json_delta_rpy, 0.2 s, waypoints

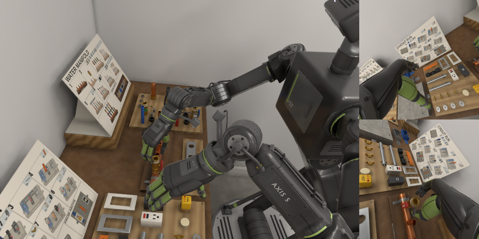R 562 12 935, 0 0 -100, 78 62 0, 40, tips 15 19 124, 24 74 126, 7 74 126, -10 40 64, -22 39 58. L 519 300 1112, 0 0 -100, -100 0 0, 96, tips 15 12 123, 21 -106 124, 4 -106 125, -13 -107 122, -28 -104 102. Base. Camera 584 650 1635, -11 -76 -64, -99 8 8

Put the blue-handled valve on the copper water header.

{"right": {"position": {"x": -12.4, "y": -29.1, "z": 20.0}, "rotation": {"roll": 0.0, "pitch": 0.1, "yaw": 0.0}, "thumb": {"thumb_x": 0.2, "thumb_y": 0.0, "thumb_z": 0.0}, "index": {"index_x": -0.4, "index_y": 0.4, "index_z": 0.1}, "middle": {"middle_x": -0.2, "middle_y": 0.4, "middle_z": 0.0}, "ring": {"ring_x": 0.0, "ring_y": 0.0, "ring_z": 1.3}, "little": {"little_x": 0.1, "little_y": 0.1, "little_z": 0.7}}, "left": {"position": {"x": 0.3, "y": 0.2, "z": 0.6}, "rotation": {"roll": 0.1, "pitch": -0.1, "yaw": 0.0}}, "base": {"forward": -0.2, "left": 0.0, "turn_left": 0.0}}
